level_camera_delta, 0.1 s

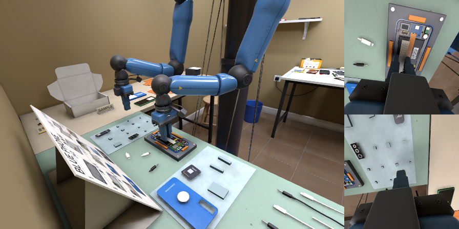R -253 351 791, 0 100 0, -71 0 70, 0. L -47 403 586, 1 100 0, 72 0 70, 15. Base. Camera 1252, -3 46 89, 100 6 0

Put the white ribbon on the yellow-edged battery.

R500500500 L488507506501499501495 B500500500
